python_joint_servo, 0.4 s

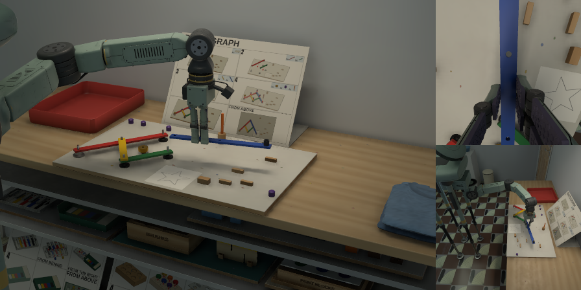R joints -7 98 83 79 83 98 10, 721 -321 95, 0 0 -100, -99 -12 0, 19. Torso joints 574. Base. Camera -768 -976 753, 85 35 -39, 38 -92 0
arm.servo_j([-0.129, 1.714, 1.457, 1.386, 1.451, 1.703, 0.181])
arm.gripper.move(0.019)
torso.move(0.574)
base.move(0.000, 0.000, 0.000)

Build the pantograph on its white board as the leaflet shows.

arm.servo_j([-0.264, 1.699, 1.435, 1.452, 1.461, 1.721, 0.778])
arm.gripper.move(0.010)
